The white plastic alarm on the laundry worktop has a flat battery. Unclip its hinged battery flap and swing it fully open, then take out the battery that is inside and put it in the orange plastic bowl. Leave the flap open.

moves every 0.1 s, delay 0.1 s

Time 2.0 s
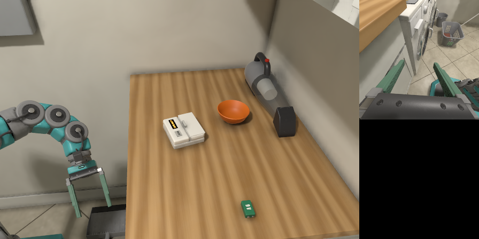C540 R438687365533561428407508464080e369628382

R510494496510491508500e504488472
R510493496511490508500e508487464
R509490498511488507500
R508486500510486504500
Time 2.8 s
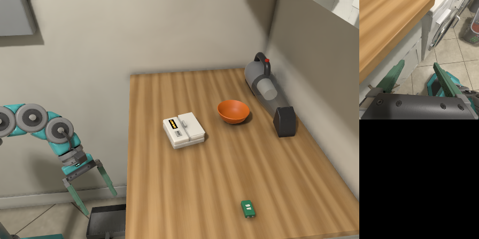C540 R445675366545581462426510433080e369620354

R506473511504483494500
R508472512503483493500
R512473515502484492500
R516473519500485490500
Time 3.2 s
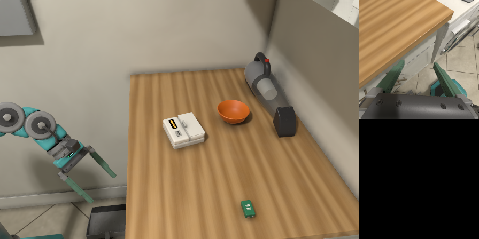C540 R448663371560578480446520418080e364619343

R521475522499486489500
R525477524498486488495
R529480527496487488500
R533482529495487487489
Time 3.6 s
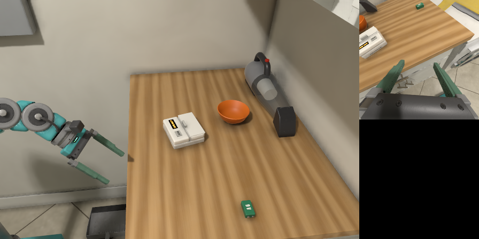C540 R457653381574567492469524408080e364618343

R536485531496487487500
R537487532496487487495
R538490533496487486500
R539493534495487486494
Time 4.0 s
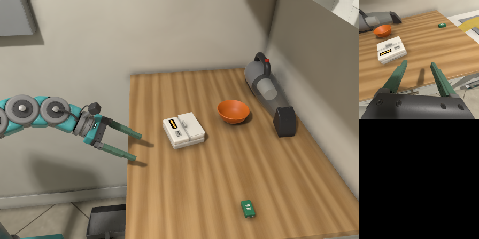C540 R473646396585552502490520403064e370619350

R540495534495487487500
R540495535496486488494
R538496534496486487500
R537497534495486487496
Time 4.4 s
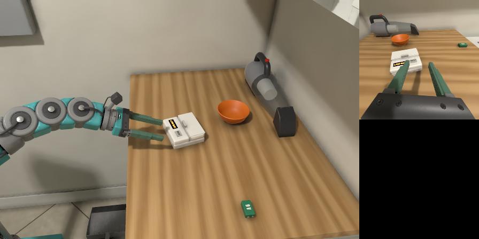C540 R490644411592537516512512401052e379621358

R535498532496487488500
R531497527497488489500
R522499519497491492500
R513499511499494495500
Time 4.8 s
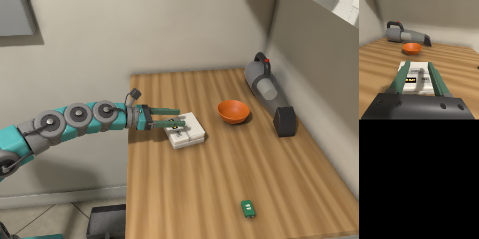C540 R504643424592524529530502405048e390625365

R506498505500497497500
R502499501500499498497
R500499500500499499497
R500499499501500500497
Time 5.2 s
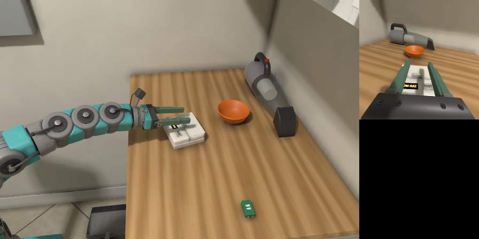C540 R507643427592521533533500406048e393626367

R500499499501500500500
hold
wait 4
R499498498
hold
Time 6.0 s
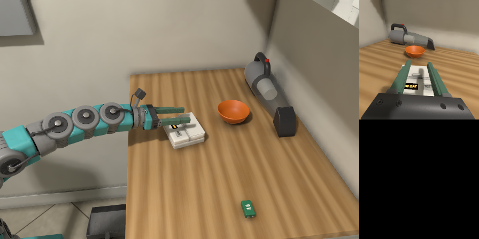C540 R507643427592521533534500406045e393626367

hold
R499499499
hold
R500499499
R504504501
R508510503500499500500
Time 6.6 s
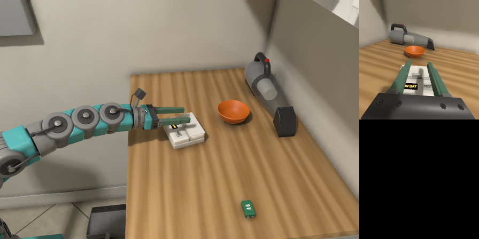C540 R507643427592521533534500406045e394626367

R510513505
R510513504500499500497
R508512503500499500497
R505509502
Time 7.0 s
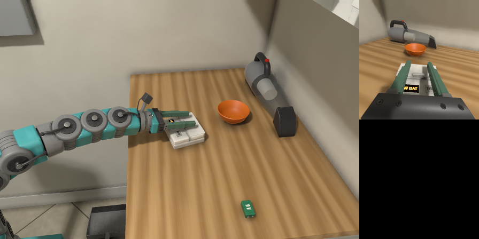C540 R511649429592521534535500406045e396628370

R502508500
R501507499500500500496
R500504499
R501504499500500500462
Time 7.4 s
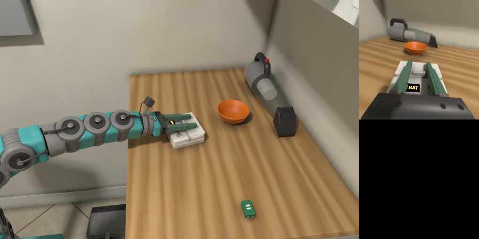C540 R512652430592520534535500406038e397629374

R501504499
hold
hold
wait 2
R501502497499503501500
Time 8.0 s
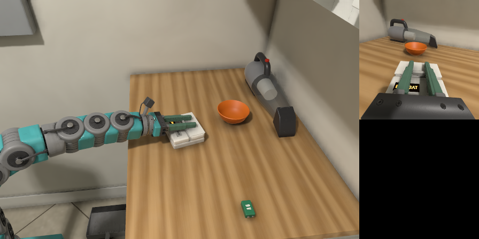C540 R512652430592519534535500406029e396630375

R502500493499506501500
R503500486500511501500
R504500481500515501500e495502517
R503500479500517501500e498502515
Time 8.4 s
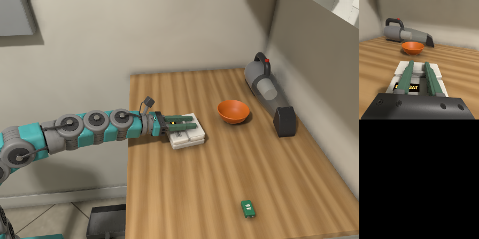C540 R514652426595520524525500403029e394630380

R502500481500516501500e498503519
R501500484500514501500e500502516
R500500488500510501500e501502512
R498504493500506502500e501501506
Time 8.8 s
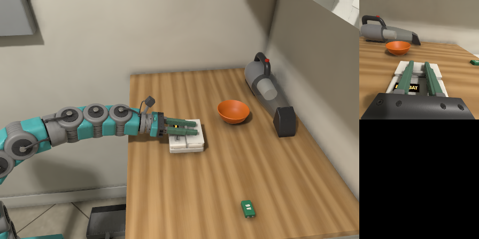C540 R515652420598520506506500400029e393631385

R497507497500502504500e503499499
R497507499500500506500e506496493
R496508499500500509500e509493487
R496507499500500510500
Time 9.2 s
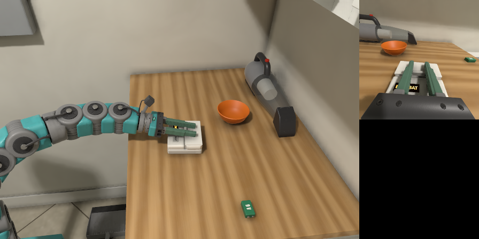C540 R514652418598522501501500400029e393631386

R497507499500500511500
R498504500500500512500
R499503500500500512500
R501500500500500510500
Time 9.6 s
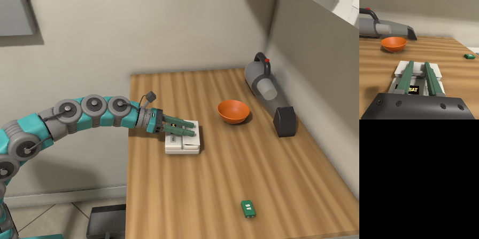C540 R512651418594535500501500400029e399627380

R502499500500499508500
R501500499500500505500
hold
hold
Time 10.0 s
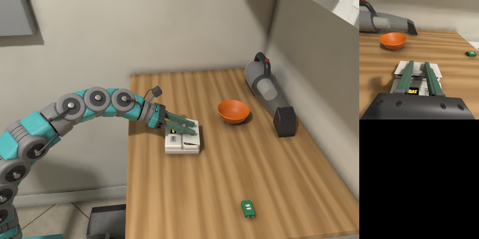C540 R513650418590543500501500400029e402627380

hold
R500500499500500502509
R500499499
R502495499500499500500
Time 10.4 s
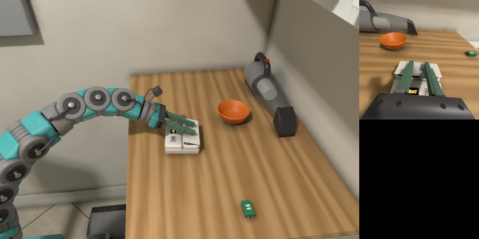C540 R513650418590544500501500400029e403627380

R505490498500500497500
R507487498500500496500
R508487499500500496500
R509489499500500497500
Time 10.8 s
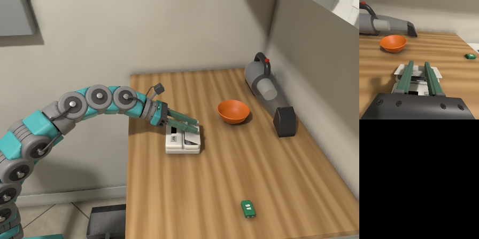C540 R516647418591542501501500400030e404627381

R507492499500500498510
R503495499
R500497498
hold
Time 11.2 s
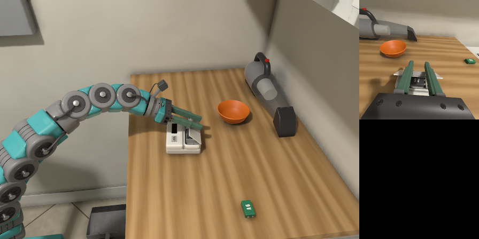C540 R518644418592540501501500400030e406627381

R499499499500500499500
hold
R499499499
hold
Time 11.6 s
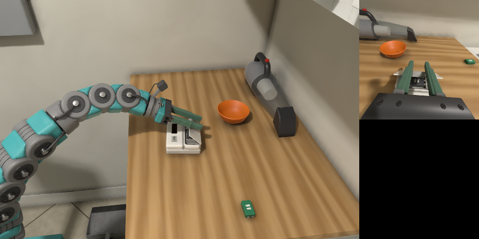C540 R518644418592539501501500400037e405627381

hold
hold
R492495499500500500510
R484491499
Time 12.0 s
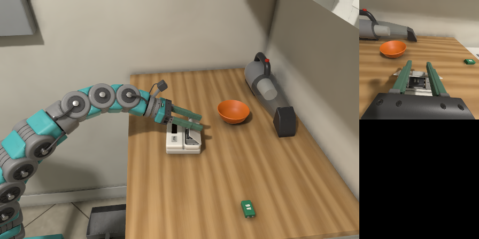C540 R518644418592539501501500400044e405627381

R475488499
R471489499
R476499499500500498500
R484512499501500496500
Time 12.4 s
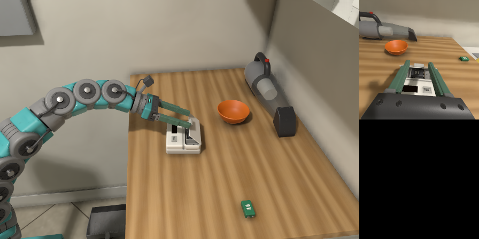C540 R507640418592538501501499400050e397624379

R492524498500500496500
R499524499500500496500
R509515498501500497500
R518505498
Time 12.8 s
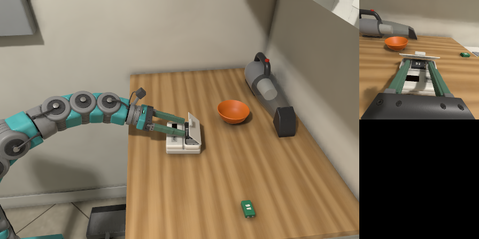C540 R505649418595531500501499400050e390626381

R519495499
R517489500
R516487499
R517488498
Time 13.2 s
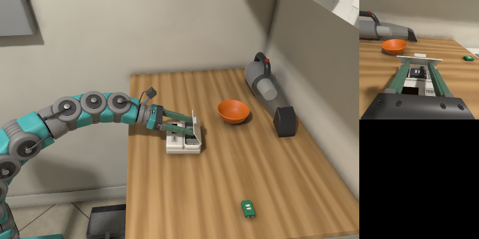C540 R515647418595532501501500400050e399627381

R515493499
R513497499
R511499499
R509501499500500500500
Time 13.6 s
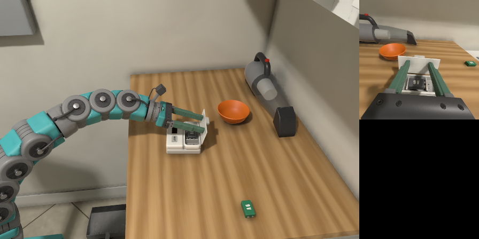C540 R520645418595532501501500400050e403628382

R501501499500500505500
R494502499500500511500
R489501499500500515500
R488504499500500518500
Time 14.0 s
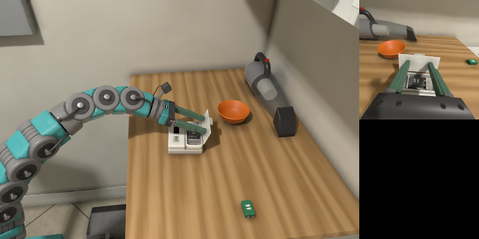C540 R520646418589545501501500400050e409628382

R489505499500501518500
R490507499499501516500
R491506499499501514500
R493505499499501512500e519512527
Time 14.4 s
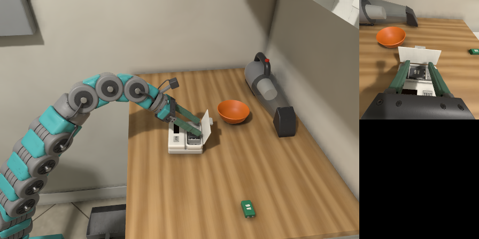C540 R516649418577564501501500400050e414629387

R495503500499500509500
R497503500
hold
R498498498
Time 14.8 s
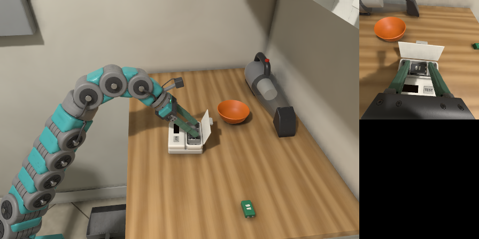C540 R514651418569572501502500400050e420632395

hold
hold
R500503499
R500507499501501500500
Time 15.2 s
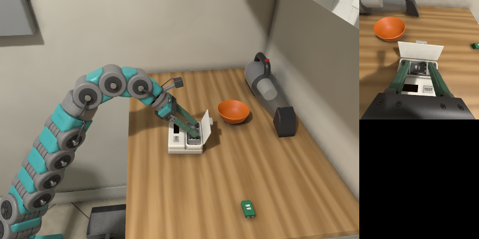C540 R515651418570572500501499400050e419632395

R499508499
R499508499
hold
R499500498500500500500
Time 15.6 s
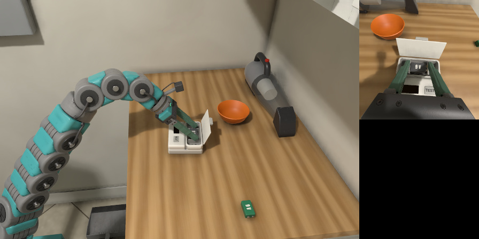C540 R515654418570572500500500400050e418631392

R499500499500500500460
R499500499500500500460
R499500499500500500460
hold
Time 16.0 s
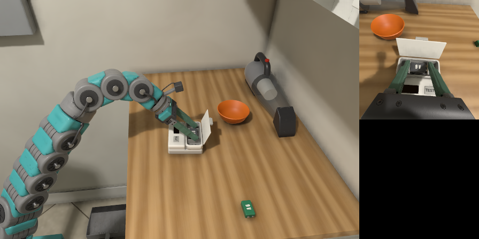C540 R515654418570571500500500400048e418631392

R499500499500500501460
R500500499500500500490
R500499499500500500490
R500494499500500500490
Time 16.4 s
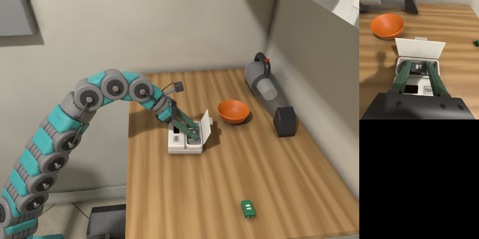C540 R515654418570572500500500400043e418631392

R499488500
R498483500
R497483501500501498500
R498483505499501494500e493496503
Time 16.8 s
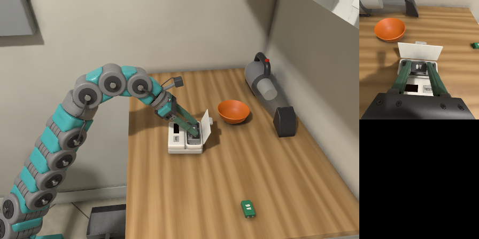C540 R514649418570572500500500400043e420633396

R496483507500500492500e483488493
R496489504501500495500e488492493
R498496502e497498498
Re500501500
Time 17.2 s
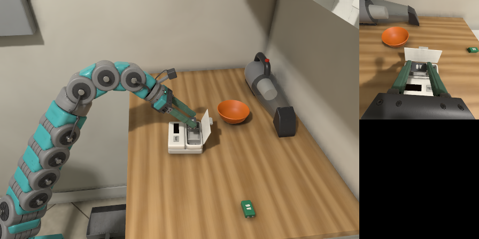C540 R513644421575566499499500400043e416630396

R499499499500499500500
hold
R499499499
R499499501500500499500
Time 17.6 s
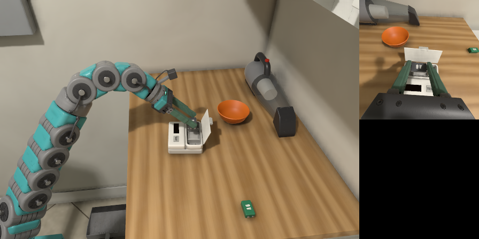C540 R513644421575566500500500400043e416630395

R499495511501500497500
R500490522501499494500
R502486536502497490500
R505484545503496488500
